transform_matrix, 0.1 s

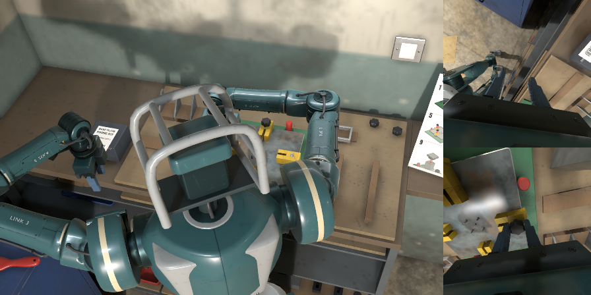R 507 -111 105, 10 -5 -99, 48 88 0, 29. L 366 265 221, 0 0 -100, 96 -27 0, 48. Base. Camera -535 24 1280, 65 -8 -76, -22 -97 -9
right matrix: -0.871 0.481 0.101 0.507 0.478 0.877 -0.052 -0.111 -0.114 0.003 -0.993 0.105; gripper: 0.029
left matrix: 0.273 0.962 -0.003 0.366 0.962 -0.273 -0.003 0.265 -0.004 -0.002 -1.000 0.221; gripper: 0.048
base: 0.000 0.000 0.000

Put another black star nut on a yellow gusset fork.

right matrix: -0.560 0.826 0.066 0.506 0.821 0.564 -0.092 -0.111 -0.114 0.003 -0.994 0.105; gripper: 0.000
left matrix: 0.273 0.962 -0.003 0.365 0.962 -0.273 -0.003 0.265 -0.004 -0.002 -1.000 0.221
